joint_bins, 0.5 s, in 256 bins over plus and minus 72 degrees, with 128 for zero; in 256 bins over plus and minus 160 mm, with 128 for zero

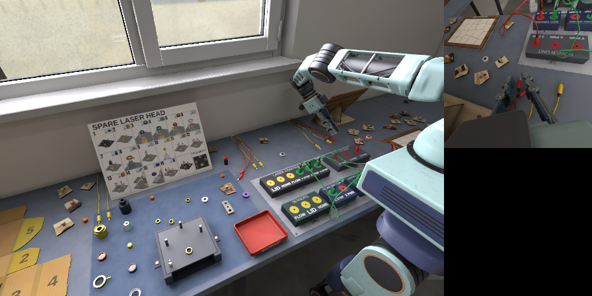R joints -6 90 -50 48 22 88 129, 489 -230 54, -64 -31 -70, -45 89 1, 24. Torso joints 453. Base. Camera -118 592 587, 76 -32 -57, -41 -91 -4

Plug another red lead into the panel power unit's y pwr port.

128 128 128 129 129 126 129 44 128 128 128 128
